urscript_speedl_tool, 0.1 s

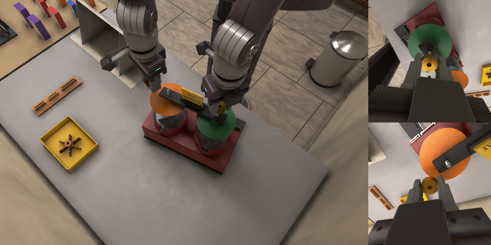R -89 566 395, 0 100 1, 62 1 -78, 30. L 90 553 312, 0 100 0, -92 0 -39, 30. Base. Camera 1667, 0 90 43, 100 0 0

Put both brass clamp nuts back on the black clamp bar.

speedl(in_tool([0.045, 0.096, -0.054, -0.03, -0.05, -0.62]), a=5) # right
rq_move(196) # right
speedl(in_tool([0.000, 0.000, 0.000, 0.00, 0.00, 0.00]), a=5) # left
rq_move(198) # left
set_base([0.000, 0.000, 0.00])
